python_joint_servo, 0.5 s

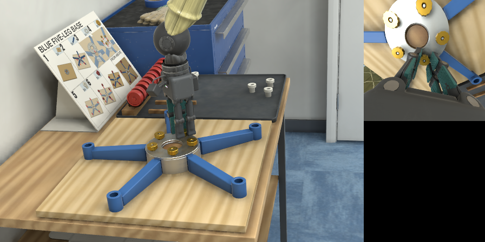R joints 135 -14 0 106 20 -30 142, 720 -117 89, -1 0 -100, 52 -86 -1, 22. Torso joints 624. Base. Camera 481 1058 657, 18 -89 -42, -98 -15 -10
arm.servo_j([2.350, -0.243, 0.003, 1.842, 0.344, -0.528, 2.475])
arm.gripper.move(0.022)
torso.move(0.624)
base.move(0.000, 0.000, 0.000)

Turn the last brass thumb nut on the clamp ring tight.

arm.servo_j([2.350, -0.245, 0.003, 1.841, 0.344, -0.529, 2.490])
arm.gripper.move(0.000)
